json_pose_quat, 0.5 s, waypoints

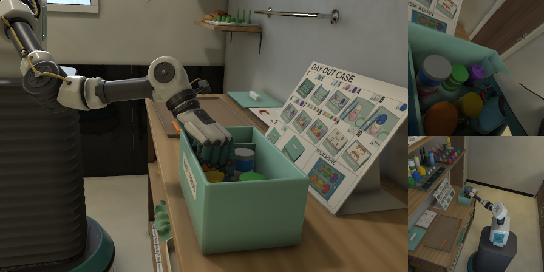R 491 -713 863, 1 -13 -99, 63 -77 10, 33, tips 14 13 124, 15 78 125, 7 45 63, -10 43 56, -22 42 51. Base. Camera 294 -1349 1186, 25 91 -34, 97 -25 4
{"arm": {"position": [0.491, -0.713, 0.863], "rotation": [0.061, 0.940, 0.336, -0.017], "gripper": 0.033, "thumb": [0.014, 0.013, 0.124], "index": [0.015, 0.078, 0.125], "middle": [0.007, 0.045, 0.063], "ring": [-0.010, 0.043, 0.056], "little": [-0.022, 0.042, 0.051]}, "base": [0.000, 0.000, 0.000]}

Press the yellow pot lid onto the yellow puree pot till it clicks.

{"arm": {"position": [0.494, -0.717, 0.860], "rotation": [0.056, 0.940, 0.336, -0.018], "gripper": 0.018, "thumb": [0.015, 0.031, 0.122], "index": [0.017, 0.060, 0.122], "middle": [0.007, 0.044, 0.063], "ring": [-0.010, 0.042, 0.056], "little": [-0.021, 0.041, 0.051]}, "base": [0.000, 0.000, -0.001]}
